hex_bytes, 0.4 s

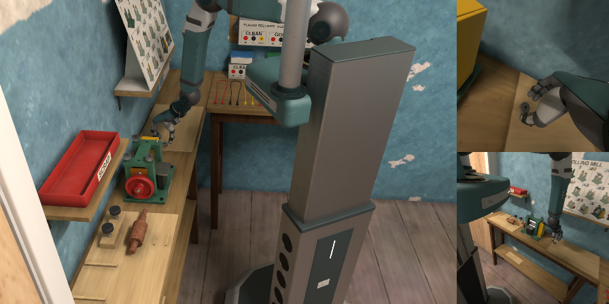R -226 843 1264, 0 100 0, -90 0 44, 38, tips 15 21 124, 24 74 126, 6 73 125. Base. Camera 890, 1 58 81, 100 -2 0

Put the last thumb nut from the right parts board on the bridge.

7F98168358008008009B1800800800800800800800800800800800800
